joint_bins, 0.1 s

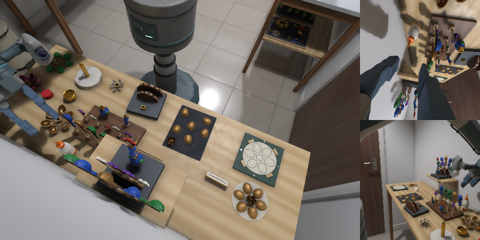R joints 7 54 73 -131 -63 63, 721 87 191, 7 67 -74, -99 11 1, 48. Torso joints 244. Base. Camera 772 521 699, -40 -20 -89, -49 87 3

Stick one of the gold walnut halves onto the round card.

130 117 153 148 144 122 136 128 128 128 128
